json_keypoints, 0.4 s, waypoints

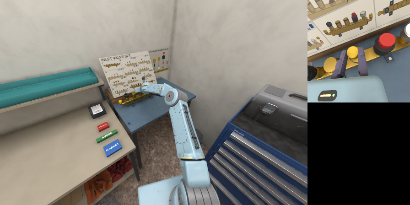R 890 87 951, 85 16 -50, 19 -98 0, 27. Head -13 38. Camera 24 165 1464, 76 -18 -62, -23 -97 0
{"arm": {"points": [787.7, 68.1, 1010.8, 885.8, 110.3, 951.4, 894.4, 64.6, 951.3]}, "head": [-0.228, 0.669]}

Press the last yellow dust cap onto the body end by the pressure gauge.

{"arm": {"points": [788.0, 66.3, 1010.9, 885.3, 113.9, 951.8, 895.9, 57.3, 951.9]}, "head": [-0.228, 0.666]}
